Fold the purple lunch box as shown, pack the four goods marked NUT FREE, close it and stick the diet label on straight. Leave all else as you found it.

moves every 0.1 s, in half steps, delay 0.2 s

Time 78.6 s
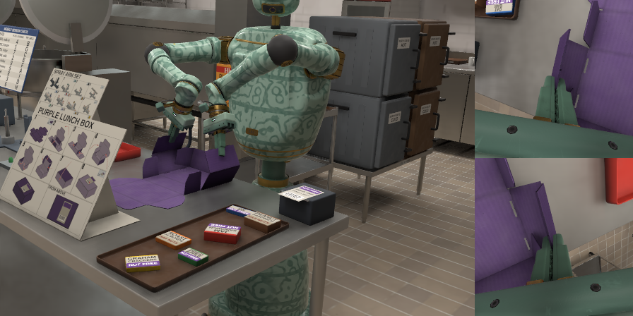C516 R443618721469591529433458561001e425549766 L489618677509586450433542561001e532531668

R482522519491498491500 L519524485509500509500
R483522517489500489500 L517524487511500513500
R487518513489500487529 L515520489513500513529
R493512507491500489500 L508512495511500511500
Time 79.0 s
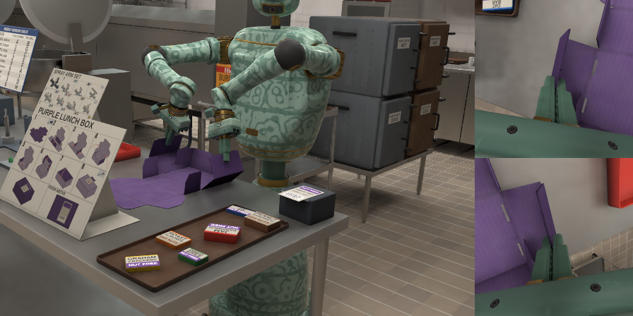C516 R439623725472593525431463562001e422552772 L493622674505588452432538562002e538534664

R498504504495500494532 L504504498507500507537
R498494502496500496500 L504496502
R504486500 L502486506
R508464495 L501466516
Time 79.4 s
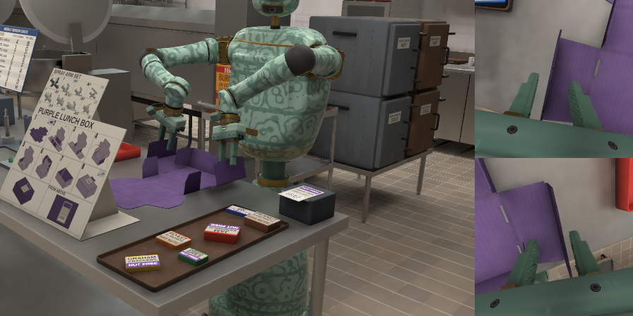C516 R438624727478596520429471564041e418555779 L495625672500591458430529565040e545537660

R511448487e503472488 L495450518504498500500
R504462472497502492500 L467460491520496496500
R491486457491502481495 L437478459537496491497
R486496451490500479500 L420494445543494489500
